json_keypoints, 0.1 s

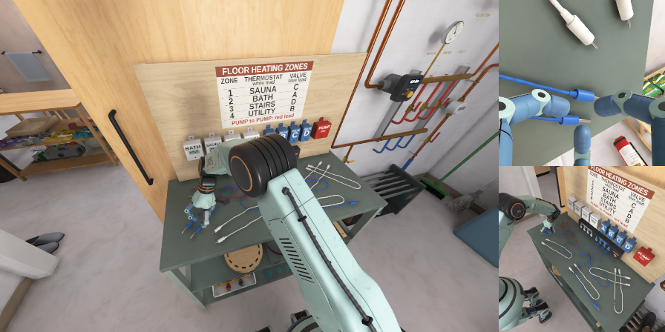R 465 279 45, -30 33 -90, -59 68 44, 28, tips 0 -22 132, 19 11 133, -19 11 133. Base. Camera 53 187 685, 72 -21 -66, -29 -96 0
{"arm": {"points": [500.4, 239.3, 152.5, 478.9, 262.5, 34.2, 450.6, 295.0, 55.5], "thumb": [0.0, -22.0, 132.3], "index": [19.1, 11.2, 133.0], "middle": [-18.8, 11.2, 132.9]}, "base": [0.0, 0.0, 0.000]}

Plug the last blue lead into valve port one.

{"arm": {"points": [498.0, 248.4, 145.2, 475.7, 271.5, 27.1, 446.0, 302.6, 48.6], "thumb": [0.0, -21.8, 133.0], "index": [19.2, 11.7, 133.5], "middle": [-19.5, 10.8, 133.1]}, "base": [-0.1, 0.0, 0.000]}
